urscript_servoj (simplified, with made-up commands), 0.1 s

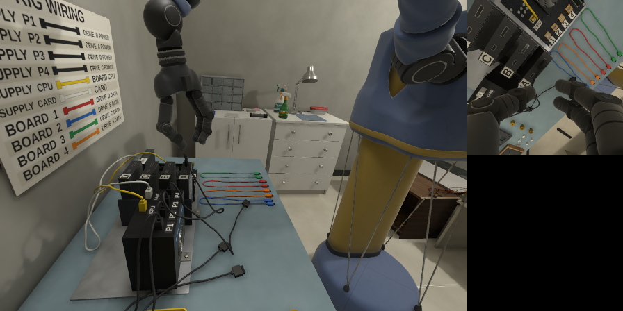R joints 141 40 97 89 55 45 5, 270 -967 1043, 0 19 -98, -62 77 15, 29, tips 0 -26 176, 15 25 178, -15 25 178. Torso joints 684. Base. Camera 787 -902 1231, -91 9 -41, 7 100 7
servoj([2.4536, 0.7012, 1.6944, 1.5534, 0.9533, 0.7840, 0.0918])
rq_move(207)
set_thumb([0.000, -0.026, 0.176])
set_index([0.015, 0.025, 0.178])
set_middle([-0.015, 0.025, 0.178])
set_torso([0.684])
set_base([0.000, 0.000, 0.0000])

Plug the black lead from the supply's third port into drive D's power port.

servoj([2.5249, 0.7274, 1.6941, 1.5505, 0.9294, 0.7869, 0.2318])
rq_move(205)
set_thumb([0.000, -0.027, 0.176])
set_index([0.015, 0.026, 0.178])
set_middle([-0.015, 0.026, 0.178])
set_base([0.000, 0.000, -0.0001])
